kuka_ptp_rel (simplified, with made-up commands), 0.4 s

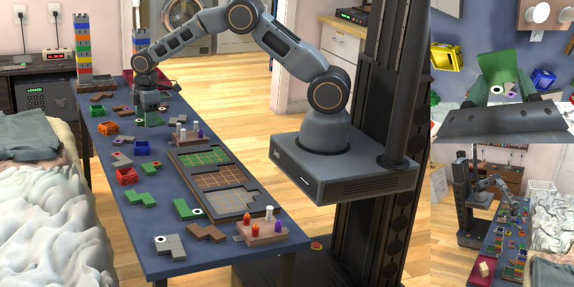R joints 36 47 78 0 55 -47, 504 -324 65, 0 0 -100, -19 98 0, 55. Torso joints 358. Base. Camera 856 1206 707, -33 -85 -42, -94 34 3

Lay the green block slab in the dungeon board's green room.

PTP_REL {A1 -7.17, A2 -14.03, A3 21.49, A4 -0.10, A5 -7.47, A6 -25.62}
GRIP(45.0)
